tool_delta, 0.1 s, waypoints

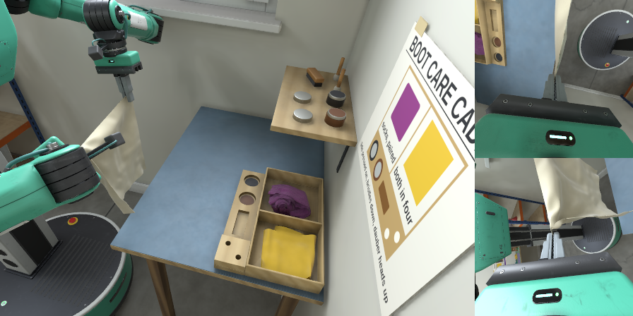R -335 430 446, -47 54 70, 63 76 -16, 2. L -282 419 708, 14 98 -14, -96 17 22, 2. Base. Camera 731, 5 66 75, 100 -7 0

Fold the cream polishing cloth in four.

R500501501499499499498 L500500501500500500498 B500500500
